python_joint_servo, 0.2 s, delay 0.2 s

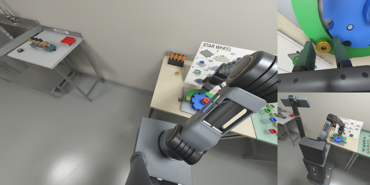R joints 28 26 108 0 46 102, 448 -202 63, 0 0 -100, -77 63 0, 38. Torso joints 478. Base. Head 12 60. Camera 5 180 638, 49 10 -87, 21 -98 0
arm.servo_j([0.480, 0.450, 1.883, -0.002, 0.809, 1.776])
arm.gripper.move(0.038)
torso.move(0.478)
base.move(0.000, 0.000, 0.000)
head.move(0.210, 1.049)

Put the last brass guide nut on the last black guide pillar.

arm.servo_j([0.457, 0.403, 1.893, -0.002, 0.846, 1.787])
arm.gripper.move(0.045)
